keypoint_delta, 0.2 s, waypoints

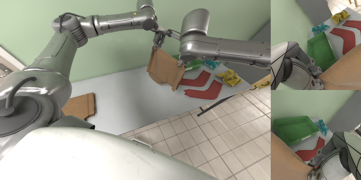R 262 328 421, 0 100 0, 75 0 66, 4, tips 16 33 135, 26 52 135, 2 54 137, -11 51 131. L 149 327 582, 1 100 0, -88 1 -48, 2, tips 16 -36 136, 26 -54 136, 10 -56 137, -11 -53 133. Base. Head 20 54. Camera 1455, 0 82 58, 100 0 0

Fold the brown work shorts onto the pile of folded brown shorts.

R500499500504500502497500496t505537485i493482491m504488494r500501501 L499500500504500503496500499t505461483i494520490m496513493r500502499 B500500500
